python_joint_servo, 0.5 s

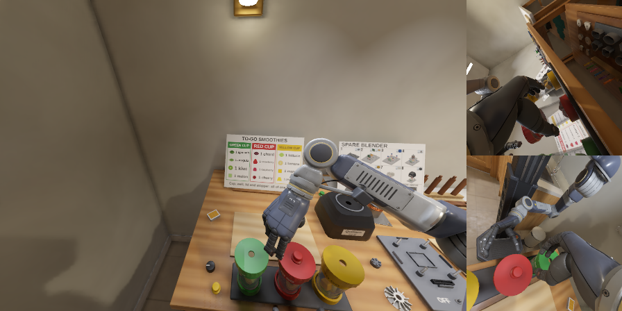R joints 37 92 -72 94 129 -98 -72, 354 -94 228, 0 -1 -100, -73 68 -1, 31, tips 14 23 124, 24 68 125, 5 70 125, -10 43 59, -22 39 53. L joints -26 -14 -57 106 -82 -46 -14, 273 -141 67, 98 1 -18, -1 100 0, 90, tips 15 6 124, 21 -100 126, 4 -100 125, -12 -100 122, -28 -99 105. Torso joints 605. Base. Camera 122 7 612, 86 8 -50, 9 -100 0
right.servo_j([0.654, 1.600, -1.265, 1.638, 2.258, -1.719, -1.249])
right.gripper.move(0.031)
right.move_thumb(0.014, 0.023, 0.124)
right.move_index(0.024, 0.068, 0.125)
right.move_middle(0.005, 0.070, 0.125)
right.move_ring(-0.010, 0.043, 0.059)
right.move_little(-0.022, 0.039, 0.053)
left.servo_j([-0.448, -0.237, -0.989, 1.850, -1.425, -0.802, -0.241])
left.gripper.move(0.090)
left.move_thumb(0.015, 0.006, 0.124)
left.move_index(0.021, -0.100, 0.126)
left.move_middle(0.004, -0.100, 0.125)
left.move_ring(-0.012, -0.100, 0.122)
left.move_little(-0.028, -0.099, 0.105)
torso.move(0.605)
base.move(0.000, 0.000, 0.000)

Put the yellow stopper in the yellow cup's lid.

right.servo_j([0.163, 1.635, -1.344, 1.379, 2.254, -1.870, -1.562])
right.gripper.move(0.034)
right.move_thumb(0.015, 0.022, 0.125)
right.move_index(0.023, 0.071, 0.125)
right.move_middle(0.006, 0.071, 0.126)
right.move_ring(-0.010, 0.040, 0.065)
right.move_little(-0.022, 0.040, 0.058)
left.servo_j([-0.450, -0.239, -0.987, 1.845, -1.432, -0.800, -0.233])
left.move_little(-0.028, -0.100, 0.105)
torso.move(0.606)
